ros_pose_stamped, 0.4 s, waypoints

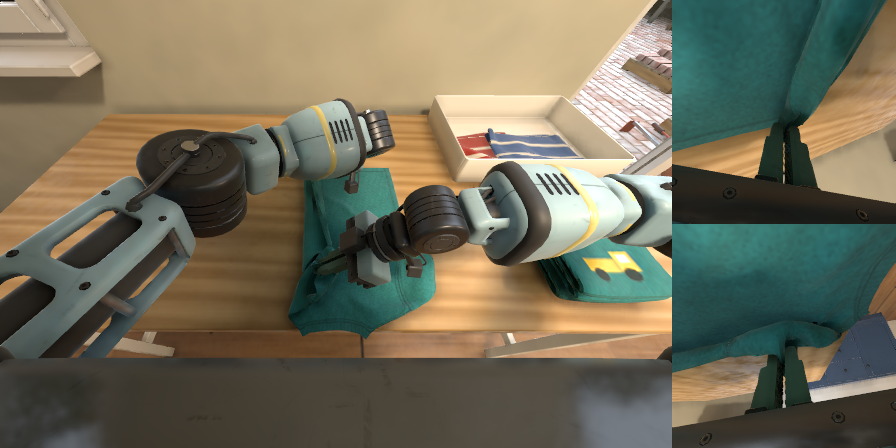R 381 19 852, 0 71 -70, -100 0 -1, 5. L 677 43 834, 42 55 -72, -13 82 55, 4. Base. Head 0 55. Camera 206 0 1238, 57 0 -82, 0 -100 0
right_pose: {position: {x: 0.3809, y: 0.0191, z: 0.8522}, orientation: {x: -0.652, y: 0.652, z: 0.271, w: 0.275}}
right_gripper: {position: 0.0048}
left_pose: {position: {x: 0.6773, y: 0.0433, z: 0.8337}, orientation: {x: 0.003, y: 0.928, z: 0.298, w: 0.224}}
left_gripper: {position: 0.0042}
base: {forward: 0.0000, left: 0.0000, turn_left: 0.000}
head: {pan: 0.000, tilt: 0.960}

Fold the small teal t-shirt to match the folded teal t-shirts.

right_pose: {position: {x: 0.3809, y: 0.0151, z: 0.8522}, orientation: {x: -0.652, y: 0.652, z: 0.271, w: 0.275}}
right_gripper: {position: 0.0041}
left_pose: {position: {x: 0.6773, y: 0.0393, z: 0.8317}, orientation: {x: 0.004, y: 0.927, z: 0.299, w: 0.225}}
left_gripper: {position: 0.0066}
base: {forward: 0.0004, left: 0.0000, turn_left: 0.000}
head: {pan: 0.000, tilt: 0.944}
